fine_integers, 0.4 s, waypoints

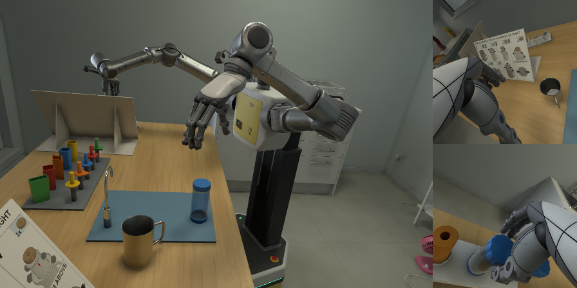R 698 -483 172, 0 0 -100, -55 -83 0, 65, tips 12 10 134, 26 91 136, 7 91 136, -11 46 64. L 609 572 365, 0 0 -100, -91 -42 0, 104, tips 9 10 133, 25 -112 135, 6 -113 135, -11 -113 131. Base. Camera 882 1124 601, -44 -81 -39, -90 43 10
69769,-48257,17217,30070,-9083,-38,6503,1194,986,13368,2607,9103,13571,661,9116,13550,-1077,4598,6405,60941,57206,36512,26473,-16865,17,10370,876,996,13308,2487,-11245,13485,649,-11257,13531,-1133,-11315,13132,0,0,0

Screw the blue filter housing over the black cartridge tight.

69688,-48269,17243,31151,4563,26,6677,1179,908,13365,2607,9156,13569,661,9180,13552,-1075,4366,7050,60949,57190,36522,26481,-16868,19,10370,876,996,13308,2487,-11245,13485,649,-11257,13531,-1133,-11315,13132,-5,8,2
